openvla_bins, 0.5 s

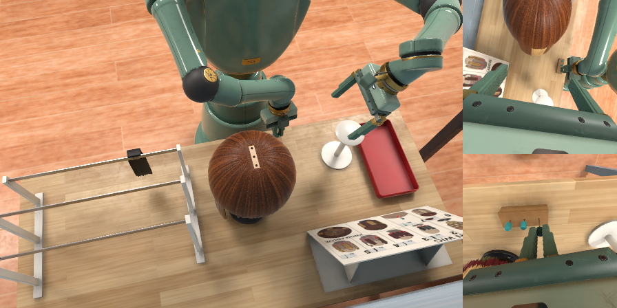R 160 -72 1283, 7 59 80, 93 -34 17, 11. L 274 -96 892, -49 47 74, -20 -88 43, 110. Base. Camera 1205, 0 -43 -90

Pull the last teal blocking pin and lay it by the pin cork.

127 134 140 128 128 128 0 128 128 128 128 128 128 255 128 128 128
